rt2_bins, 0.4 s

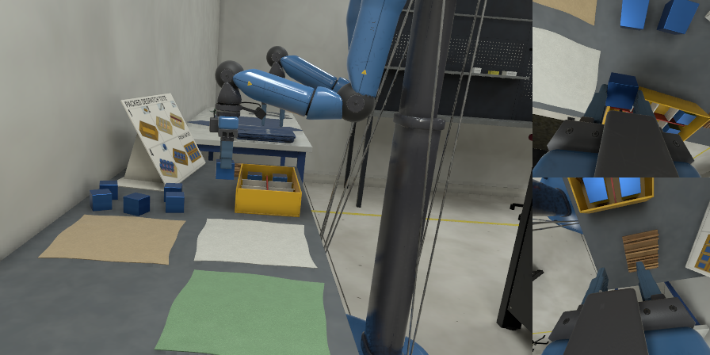R 308 -243 1002, 0 0 -100, 100 1 0, 53. L 434 166 940, 0 0 -100, 14 -99 0, 48. Base. Camera 347 1302 1193, -2 -97 -25, -100 0 7

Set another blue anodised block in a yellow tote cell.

0 128 128 128 128 128 128 112 70 114 127 128 127 117 153 128 128 128
